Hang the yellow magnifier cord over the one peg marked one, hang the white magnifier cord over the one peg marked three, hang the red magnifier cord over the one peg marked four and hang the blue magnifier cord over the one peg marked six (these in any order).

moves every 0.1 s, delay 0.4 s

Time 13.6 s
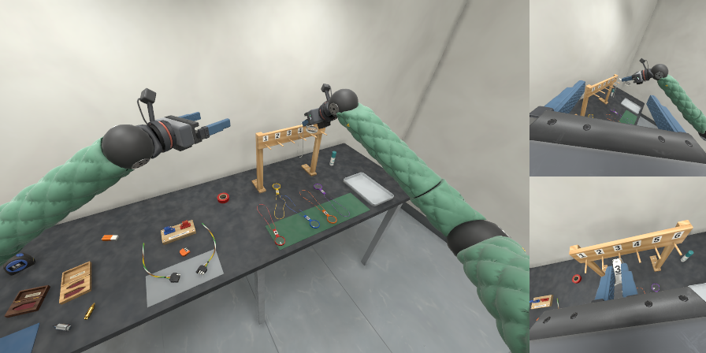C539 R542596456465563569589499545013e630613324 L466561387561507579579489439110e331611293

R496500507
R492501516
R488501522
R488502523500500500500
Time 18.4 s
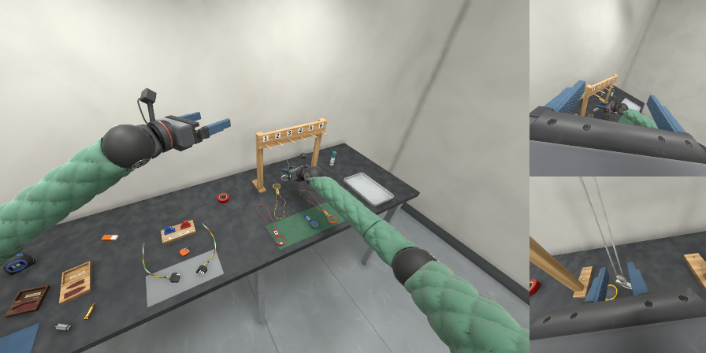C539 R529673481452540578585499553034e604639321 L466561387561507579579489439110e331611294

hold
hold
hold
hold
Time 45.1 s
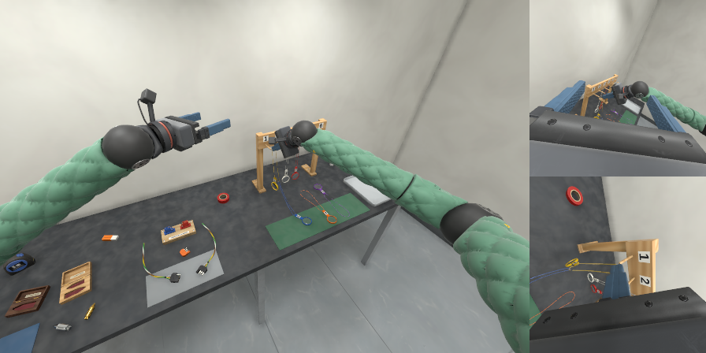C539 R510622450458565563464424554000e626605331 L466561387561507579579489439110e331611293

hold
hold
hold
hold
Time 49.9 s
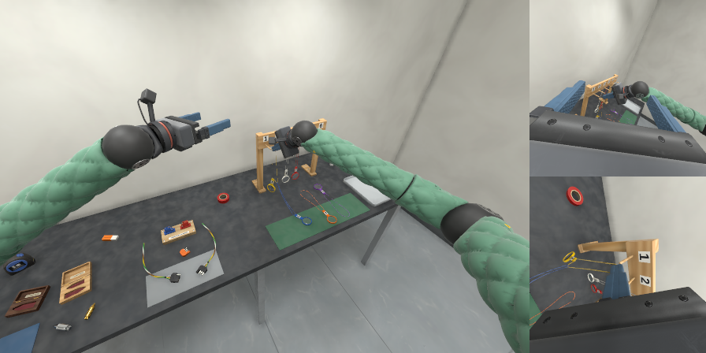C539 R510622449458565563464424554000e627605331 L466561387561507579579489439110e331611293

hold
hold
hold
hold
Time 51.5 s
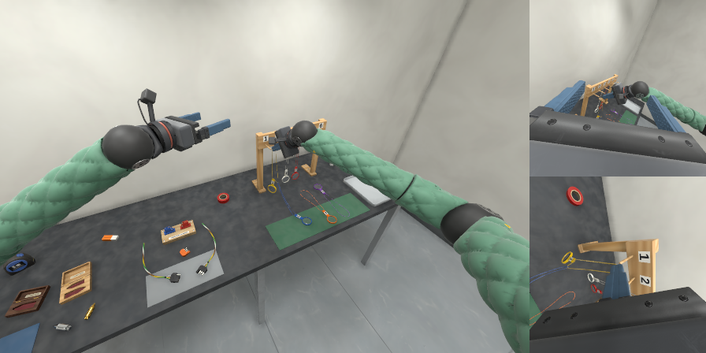C539 R510622449458565563464424554000e627605331 L466561387561507579579489439110e331611293

hold
hold
hold
hold
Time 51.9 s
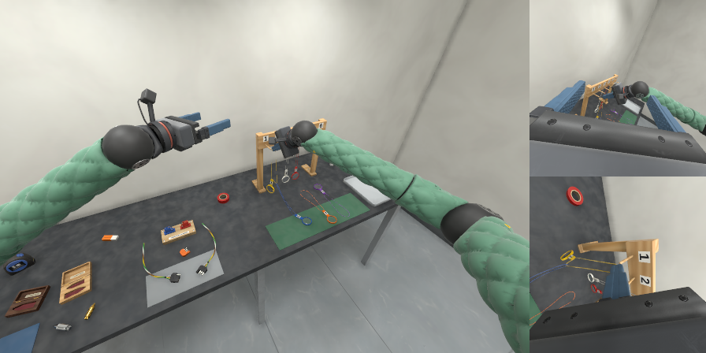C539 R510622449458565563464424554000e627605331 L466561387561507579579489439110e331611293

hold
hold
hold
hold
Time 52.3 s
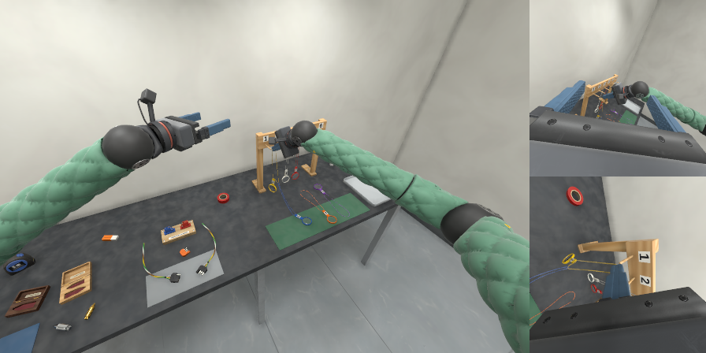C539 R510622449458565563464424554000e627605331 L466561387561507579579489439110e331611293

hold
hold
hold
hold
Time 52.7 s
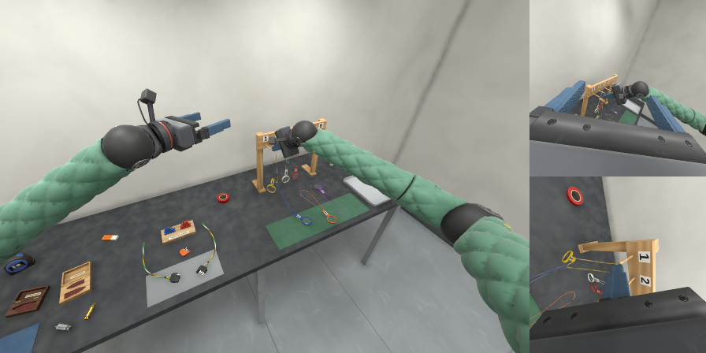C539 R510622449458565563464424554000e627605331 L466561387561507579579489439110e331611293

hold
hold
hold
hold
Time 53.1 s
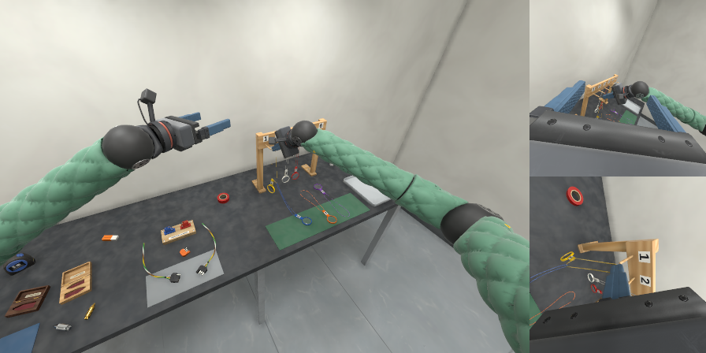C539 R510622449458565563464424554000e627605331 L466561387561507579579489439110e331611293

hold
hold
hold
hold
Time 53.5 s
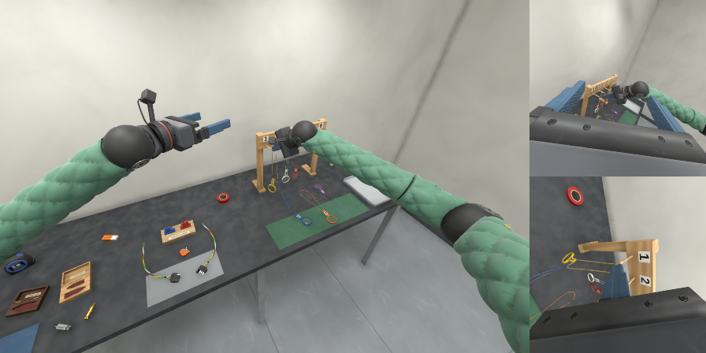C539 R510622449458565563464424554000e627605331 L466561387561507579579489439110e331611293

hold
hold
hold
hold
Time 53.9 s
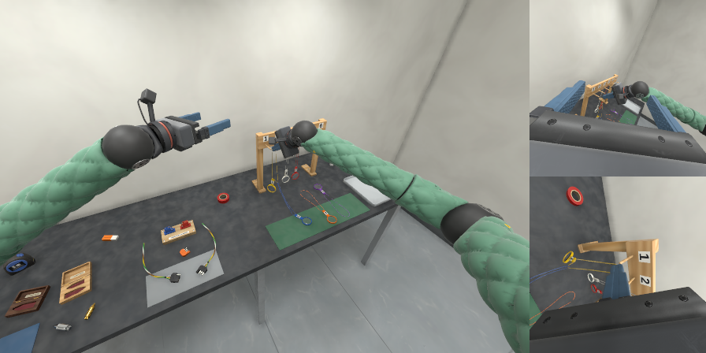C539 R510622449458565563464424554000e627605331 L466561387561507579579489439110e331611293

hold
hold
hold
hold
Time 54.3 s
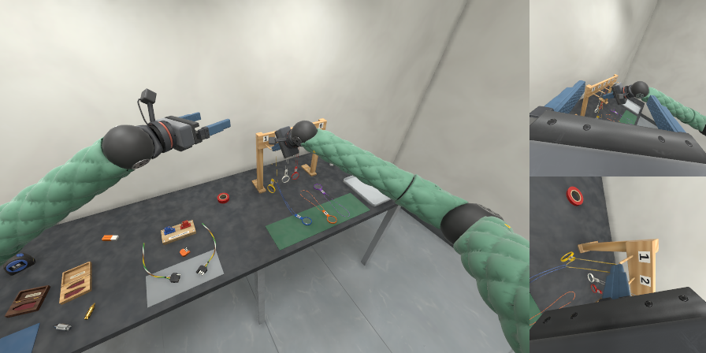C539 R510622449458565563464424554000e627605331 L466561387561507579579489439110e331611293

hold
hold
hold
hold
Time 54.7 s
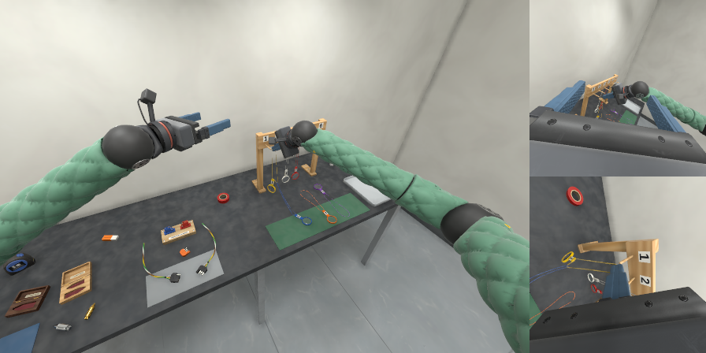C539 R510622449458565563464424554000e627605331 L466561387561507579579489439110e331611293

hold
hold
hold
hold
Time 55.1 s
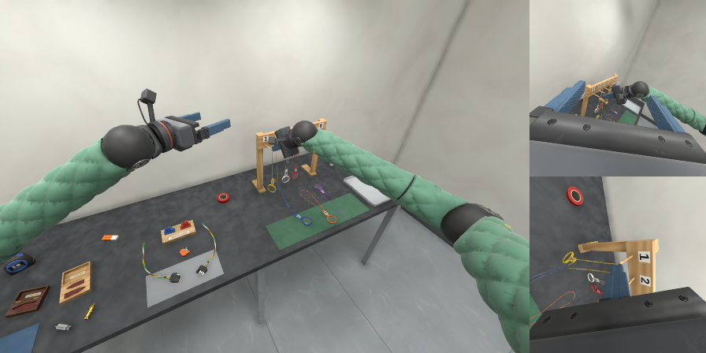C539 R510622449458565563464424554000e627605331 L466561387561507579579489439110e331611293

hold
hold
hold
hold
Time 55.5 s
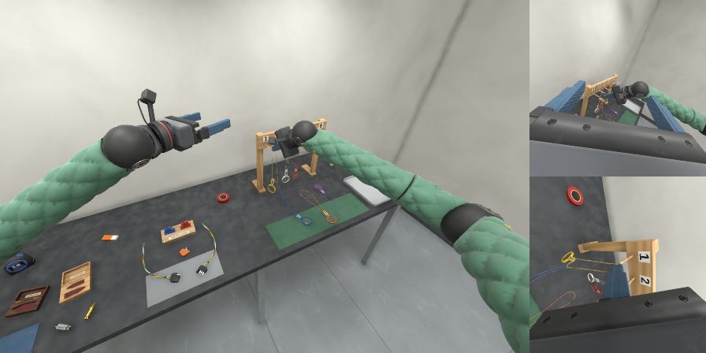C539 R510622449458565563464424554000e627605331 L466561387561507579579489439110e331611293

hold
hold
hold
hold
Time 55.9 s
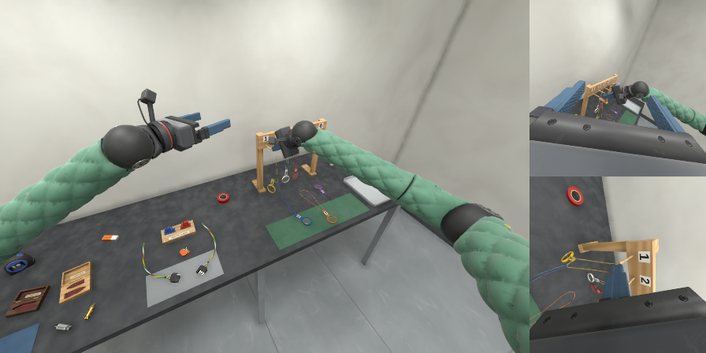C539 R510622449458565563464424554000e627605331 L466561387561507579579489439110e331611293

hold
hold
hold
hold
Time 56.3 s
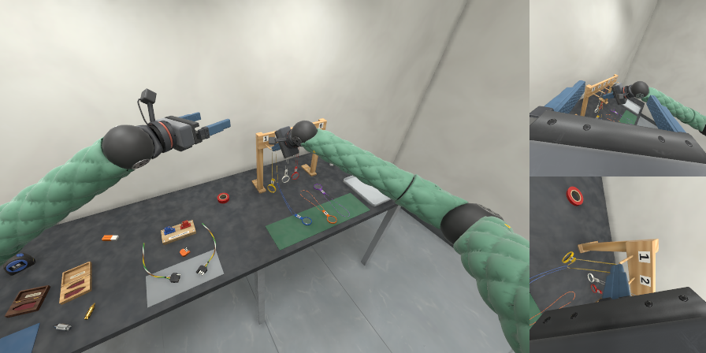C539 R510622449458565563464424554000e627605331 L466561387561507579579489439110e331611293

hold
hold
hold
hold
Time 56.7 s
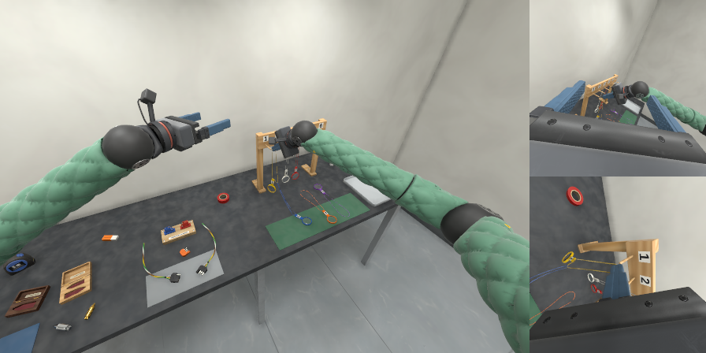C539 R510622449458565563464424554000e627605331 L466561387561507579579489439110e331611293

hold
hold
hold
hold
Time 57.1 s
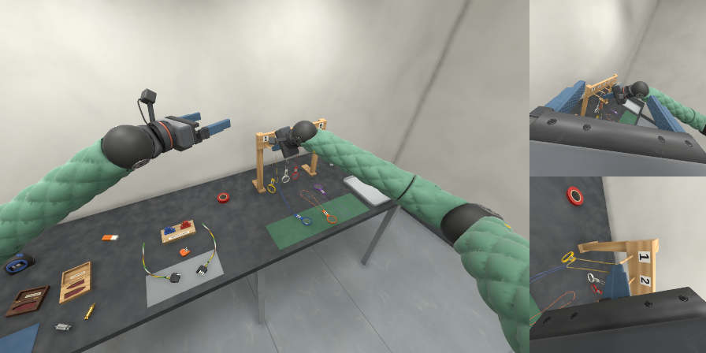C539 R510622449458565563464424554000e627605331 L466561387561507579579489439110e331611293

hold
hold
hold
hold
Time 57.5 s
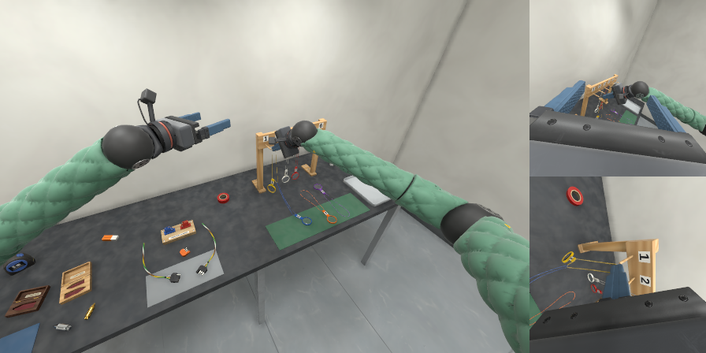C539 R510622449458565563464424554000e627605331 L466561387561507579579489439110e331611293

hold
hold
hold
hold
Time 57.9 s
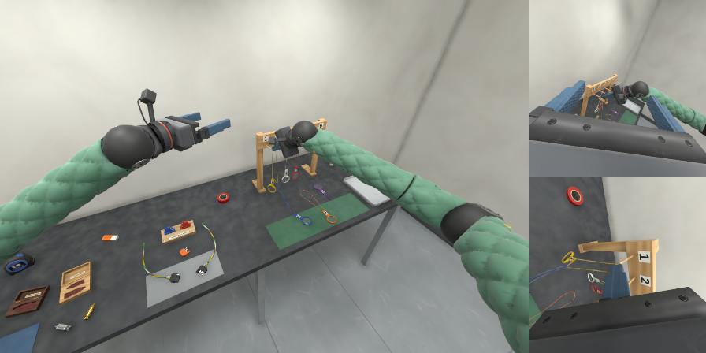C539 R510622449458565563464424554000e627605331 L466561387561507579579489439110e331611293

hold
hold
hold
hold
hold
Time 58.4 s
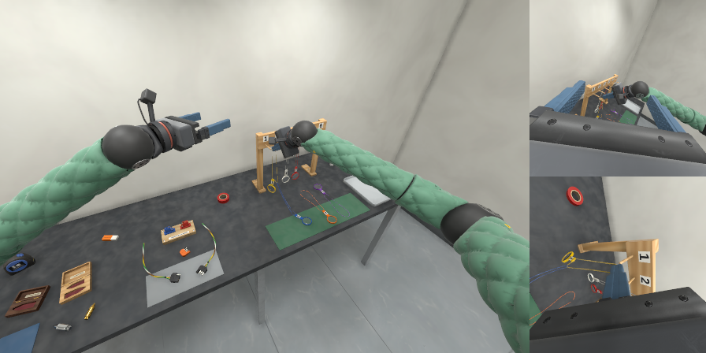C539 R510622449458565563464424554000e627605331 L466561387561507579579489439110e331611293

hold
hold
hold
hold
hold
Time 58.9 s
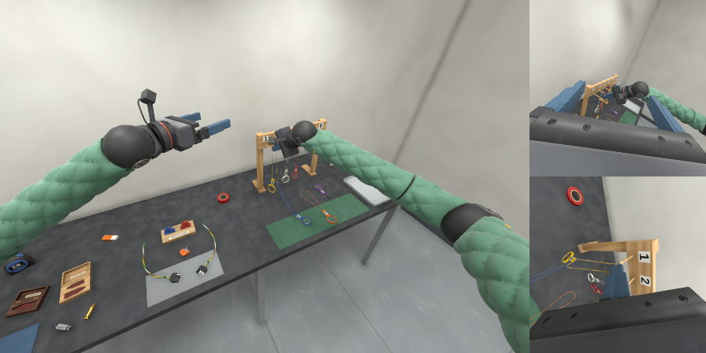C539 R510622449458565563464424554000e627605331 L466561387561507579579489439110e331611293

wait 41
R498499505
R495499511
R492499513
R494500513
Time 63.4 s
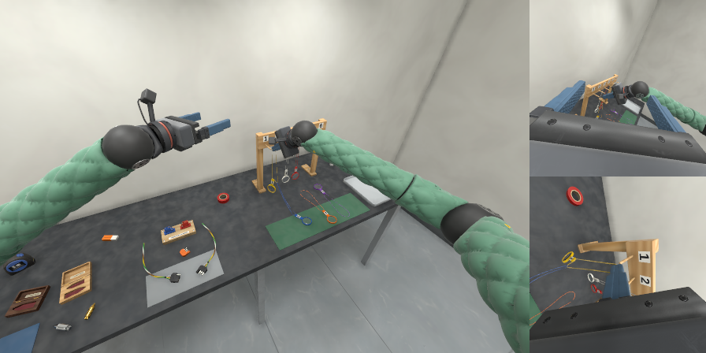C539 R510622449458565563464424554000e627605331 L466561387561507579579489439110e331611293

R494499512
R495498511
R496498511
R496498509
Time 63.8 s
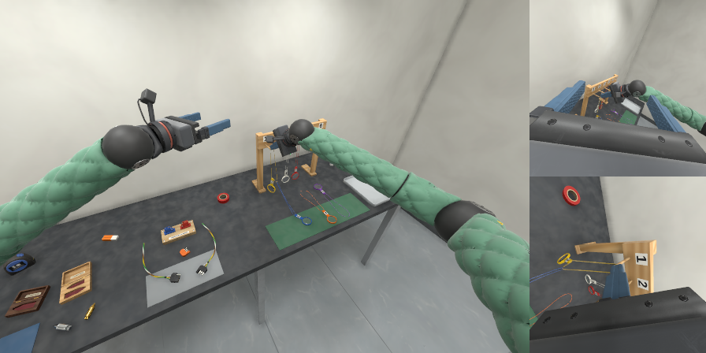C539 R508623454458565563464424555000e623605333 L466561387561507579579489439110e331611293

R497498505
hold
hold
hold
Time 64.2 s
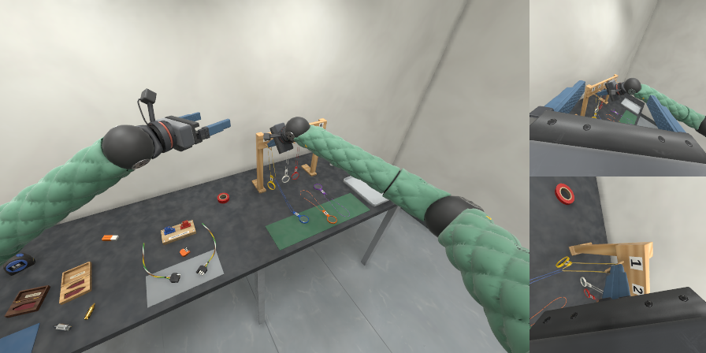C539 R506623458458566563464425555000e618604336 L466561387561507579579489439110e331611293

hold
hold
hold
hold
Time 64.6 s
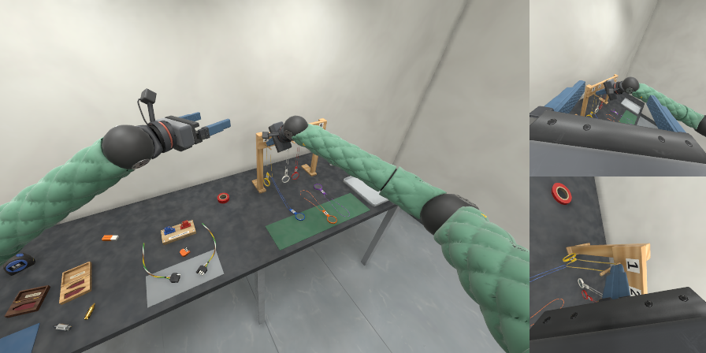C539 R505623461458565563464424554000e617603337 L466561387561507579579489439110e331611293

hold
hold
hold
hold
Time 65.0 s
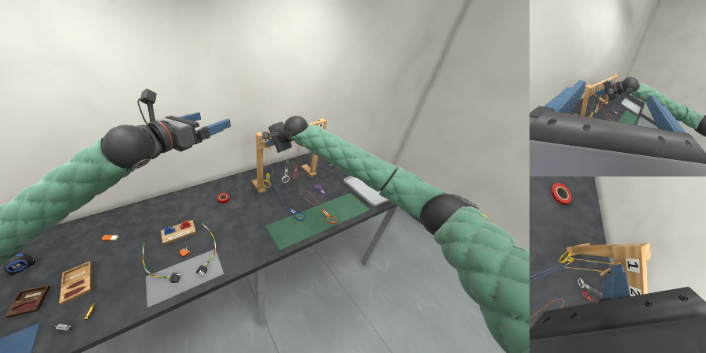C539 R505623461458565563464424554000e617604337 L466561387561507579579489439110e331611293

hold
hold
hold
hold
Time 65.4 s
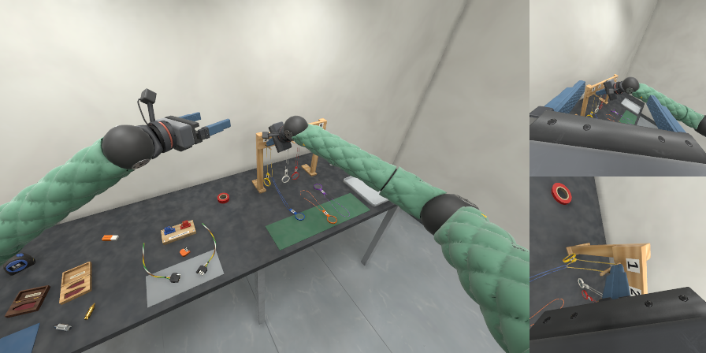C539 R505623461458565563464424554000e617604337 L466561387561507579579489439110e331611293

hold
hold
hold
hold
